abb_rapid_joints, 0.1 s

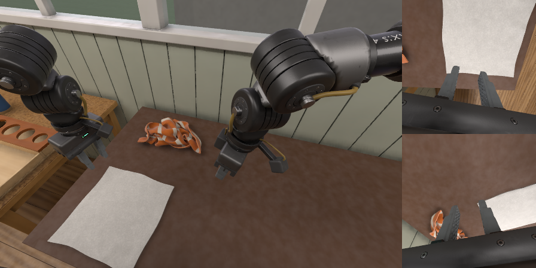R joints 110 9 -94 123 -70 8 136, 402 -5 231, 7 20 -98, -94 34 0, 34. L joints 126 53 -122 134 -74 14 -123, 393 342 211, 0 0 -100, -94 34 0, 34. Torso joints 730. Base. Head 9 46. Camera 131 13 627, 69 10 -72, 15 -99 0
T_ROB_R: MoveAbsJ [110.4,9.4,-94.1,122.8,-69.6,7.8,136.2], vmax, fine, tool0;
T_ROB_R: g_MoveTo 34.0;
T_ROB_L: MoveAbsJ [126.3,52.8,-121.7,134.3,-74.1,14.0,-122.6], vmax, fine, tool0;
T_ROB_L: g_MoveTo 34.1;
Set_torso [729.6];
Set_base [0.0,0.0,0.0];
Set_head [8.6,45.7];

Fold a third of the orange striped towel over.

T_ROB_R: MoveAbsJ [110.4,9.6,-94.1,122.8,-69.5,7.7,136.1], vmax, fine, tool0;
T_ROB_L: MoveAbsJ [126.3,52.6,-121.7,134.2,-74.0,14.0,-122.5], vmax, fine, tool0;
Set_base [2.9,0.0,1.1];
